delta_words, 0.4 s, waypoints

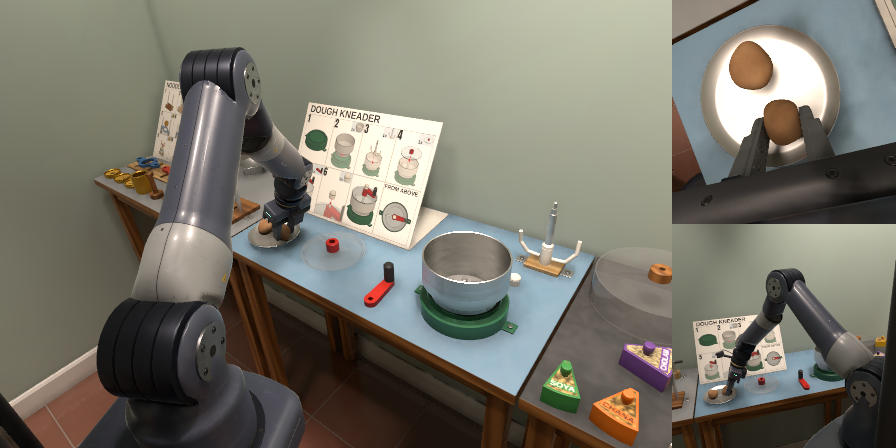R -199 588 934, -28 91 32, 74 0 67, 32. Base. Camera 1390, -6 53 85, 99 11 0

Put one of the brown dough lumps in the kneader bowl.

R right 45 up 56 near 34 tipnear 1 cw 12 close 1 B500500500
